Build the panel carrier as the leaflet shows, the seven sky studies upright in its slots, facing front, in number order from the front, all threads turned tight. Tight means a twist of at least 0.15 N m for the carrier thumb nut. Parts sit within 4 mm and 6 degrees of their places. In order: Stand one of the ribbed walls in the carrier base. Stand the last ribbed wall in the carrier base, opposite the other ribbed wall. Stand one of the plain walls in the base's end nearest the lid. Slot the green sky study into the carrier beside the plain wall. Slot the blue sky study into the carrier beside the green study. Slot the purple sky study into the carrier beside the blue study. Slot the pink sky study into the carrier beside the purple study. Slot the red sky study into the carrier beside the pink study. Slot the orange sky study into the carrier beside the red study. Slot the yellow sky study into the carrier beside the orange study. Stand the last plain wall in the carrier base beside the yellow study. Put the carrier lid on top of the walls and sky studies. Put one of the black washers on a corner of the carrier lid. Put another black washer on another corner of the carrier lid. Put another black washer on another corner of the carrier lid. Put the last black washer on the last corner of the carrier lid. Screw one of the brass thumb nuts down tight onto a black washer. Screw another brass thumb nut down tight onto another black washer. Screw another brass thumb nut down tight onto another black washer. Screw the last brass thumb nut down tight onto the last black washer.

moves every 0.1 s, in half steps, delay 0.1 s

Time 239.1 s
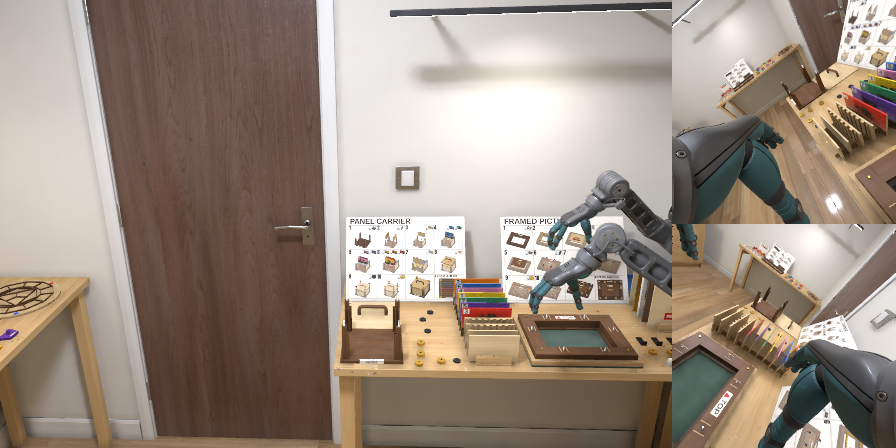C521 R680687681499600500400499507096t515488623i521606624m504606625r487607622e774692704 L638692590501600500600499494096t515512623i521394624m504394625r487393622e733679545

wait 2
R496494496500500502500
R490486492498500504500
R481478487498500508500e482496507
R477470481497500512500e477494513
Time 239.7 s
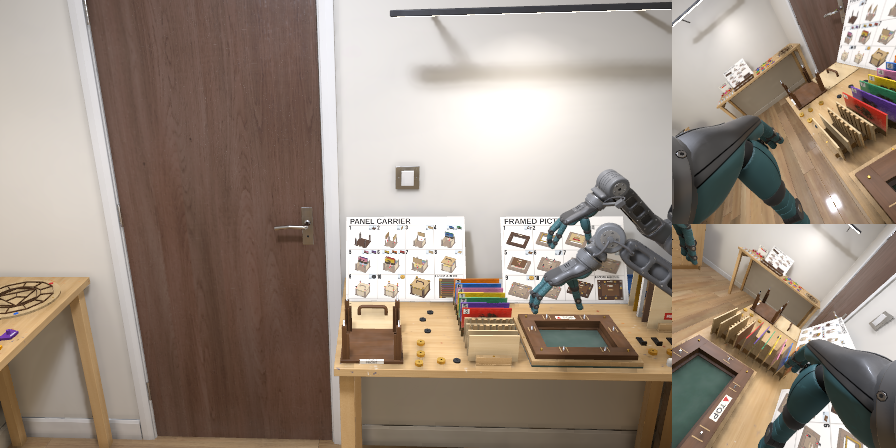C521 R679685680497600499400497507096t515488623i521606624m504606625r487607622e773692704 L638692590501600500600499494096t515512623i521394624m504394625r487393622e733679545

R473460475497500516500e468492511
R467450470495500518500e462490510
R462440464493500520500e455486512
R462432460493498524500e451482514
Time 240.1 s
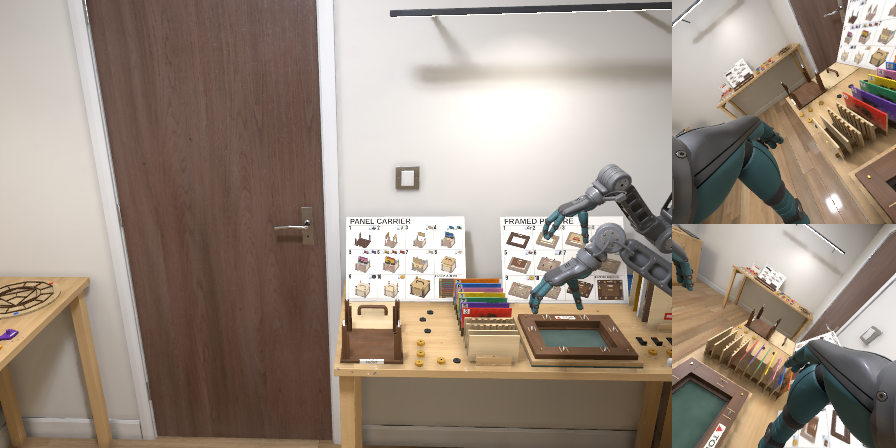C521 R672676674485599496401485507096t515488623i521606624m504606625r487607622e766691706 L638692590501600500600499494096t515512623i521394624m504394625r487393622e733679545

R462424454491496526500e447480516
R464418450489496529500e441474519
R465412446489496531500e439470521
R471406441489494531500e437464521
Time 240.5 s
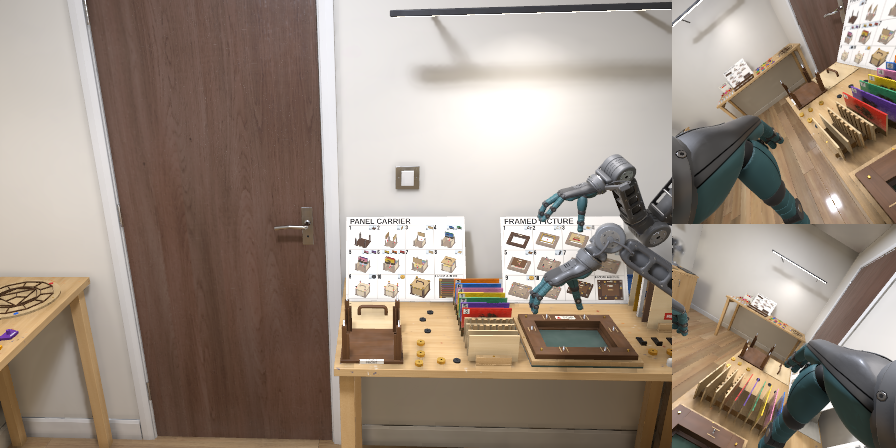C521 R662657662464592489407464506096t515488623i521606624m504606625r487607622e751684711 L638692590501600500600499494096t515512623i521394624m504394625r487393622e733679545

R477402437487494531500e435456521
R481400435485492533500e433450523
R487398435485490533500e435446525
R497400432485486533500e437438525
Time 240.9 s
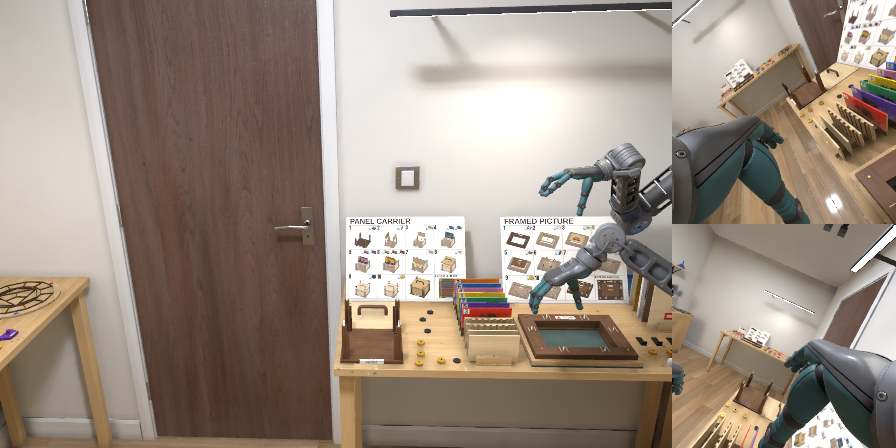C521 R658638650447582480416446506096t515488623i521606624m504606625r487607622e740677714 L638692590501600500600499494096t515512623i521394624m504394625r487393622e733679545

R503402432485486531500e439432527
R509408434485484529500e441426527
R513414435487484529500e447420528
R519420437487482527500e453416528
